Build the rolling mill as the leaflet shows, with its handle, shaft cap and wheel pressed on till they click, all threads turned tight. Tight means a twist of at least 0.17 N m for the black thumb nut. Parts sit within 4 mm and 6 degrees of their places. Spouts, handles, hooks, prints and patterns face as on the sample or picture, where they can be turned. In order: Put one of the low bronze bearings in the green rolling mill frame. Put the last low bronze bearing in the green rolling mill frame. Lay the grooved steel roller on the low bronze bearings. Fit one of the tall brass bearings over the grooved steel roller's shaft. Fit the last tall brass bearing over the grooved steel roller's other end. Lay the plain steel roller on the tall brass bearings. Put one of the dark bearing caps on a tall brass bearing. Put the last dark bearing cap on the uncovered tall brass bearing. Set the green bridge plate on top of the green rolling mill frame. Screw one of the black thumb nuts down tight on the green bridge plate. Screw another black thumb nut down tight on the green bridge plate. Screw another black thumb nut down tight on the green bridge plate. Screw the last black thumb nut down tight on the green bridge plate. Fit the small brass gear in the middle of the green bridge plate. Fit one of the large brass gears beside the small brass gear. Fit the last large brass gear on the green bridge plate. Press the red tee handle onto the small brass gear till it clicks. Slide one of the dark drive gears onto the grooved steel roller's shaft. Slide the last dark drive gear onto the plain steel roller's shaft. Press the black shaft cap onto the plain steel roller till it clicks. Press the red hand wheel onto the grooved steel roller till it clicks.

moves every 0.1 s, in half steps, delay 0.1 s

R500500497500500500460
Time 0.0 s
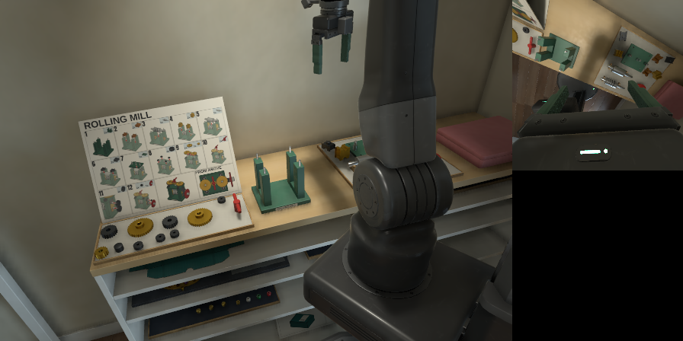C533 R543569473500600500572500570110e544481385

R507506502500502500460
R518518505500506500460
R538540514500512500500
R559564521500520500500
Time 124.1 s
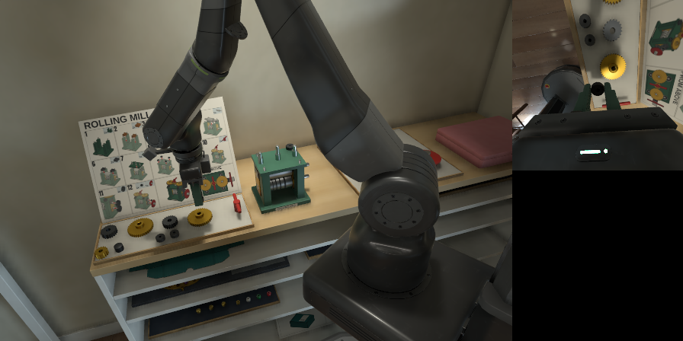C533 R452629420499600500477500597024e495496384

R594462532501430499500
R594462532501432499500
R594462532501432499500
R594466532499432499500
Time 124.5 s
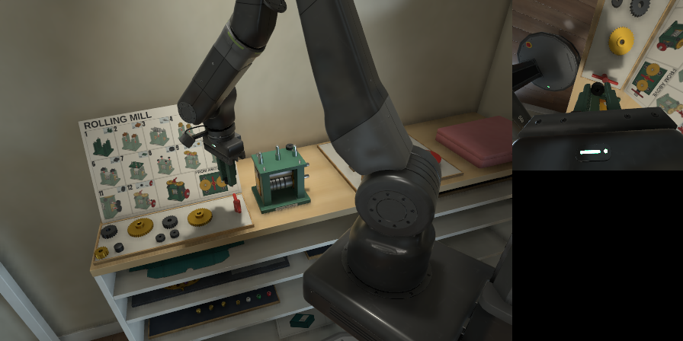C533 R472621427500600500432499573024e510489385

R594474532499432499500
R595484534501432499500
R595492534503432500500
R597500532501432499500
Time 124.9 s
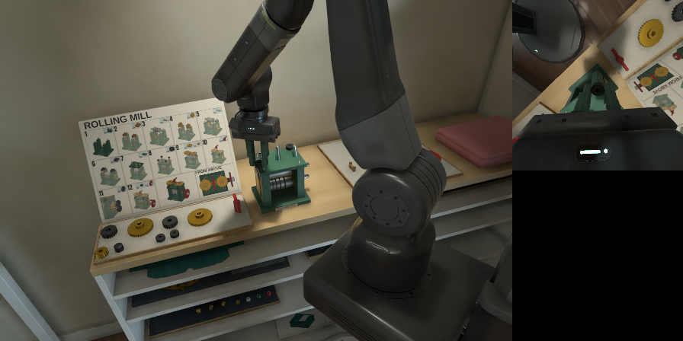C533 R492615434500600500405500531024e523485385

R594502532501434499500
R584504530501438499500
R563502523501454499500
R542502515500470497500
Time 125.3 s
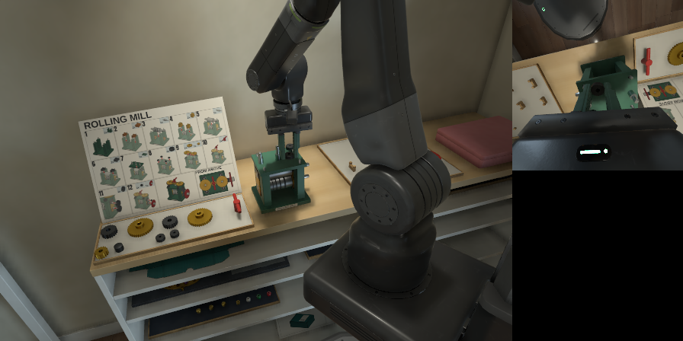C533 R512616441499600500401499483024e531483388

R520500506500484500500
R506500500500494500500
hold
hold
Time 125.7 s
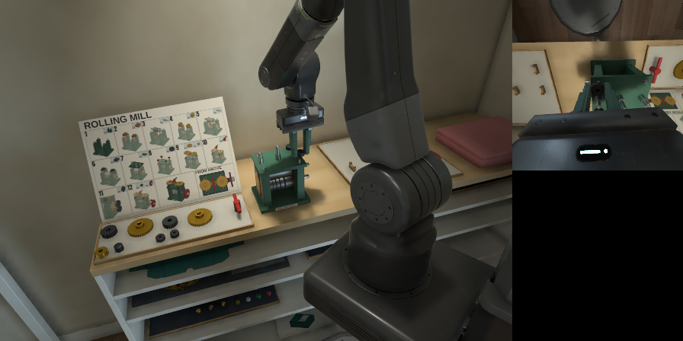C533 R518616443500600500405500469024e532484389

hold
hold
R499500499
hold
R499500499
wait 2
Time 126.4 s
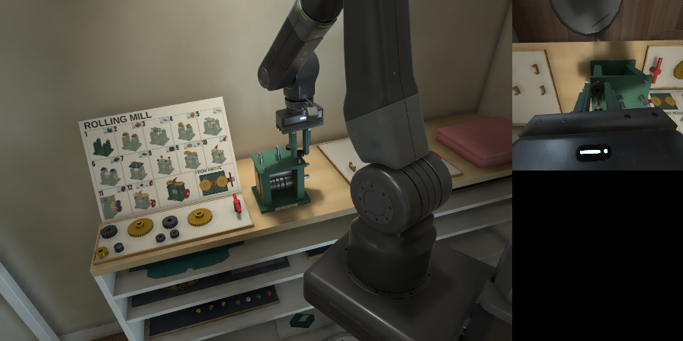C533 R517616443500600500405500469024e532484389

R500506500
R500512500
R500518500
R501518499
R501516499
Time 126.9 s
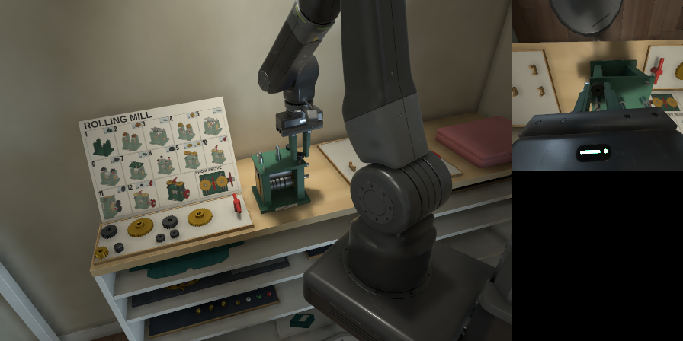C533 R517619443500600500405500469024e531484391

R501512499500508500500
R500512500500546500500
R500504500500588500500
R500502500500608500500
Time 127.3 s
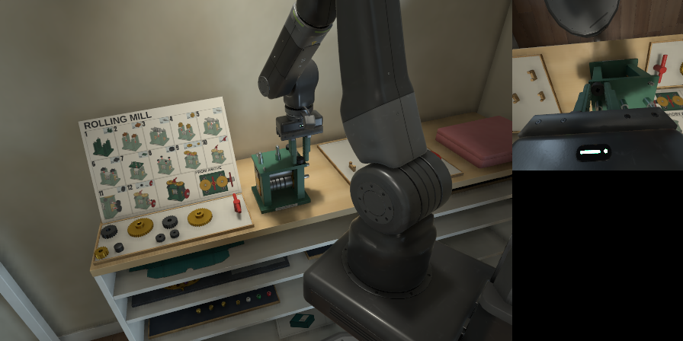C533 R517621443500600500402500483024e529485393

R500502500500612500500
R500502500500614500500
R501502501500614500500
R501502501500614500500
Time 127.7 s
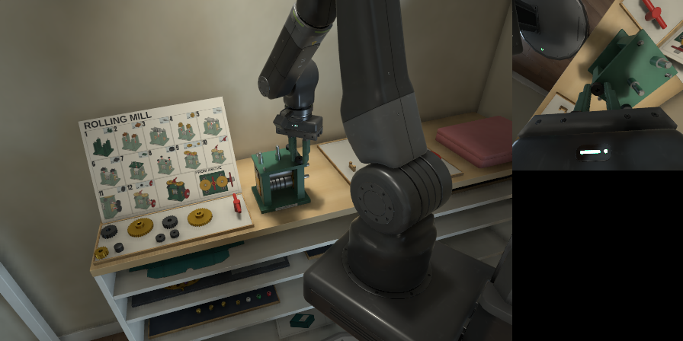C533 R517621443500600500414500551024e529485393

R501502501500614500500
R501502501500614500500
R503502500500614500500
R503502500500612500500
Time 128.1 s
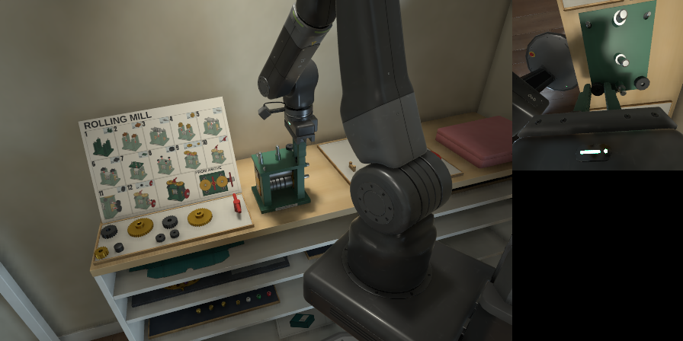C533 R517621443500600500491500600024e529485393

R503502500500612500500
R501502499500614500500
R501500499500614500500
R501500499500614500500
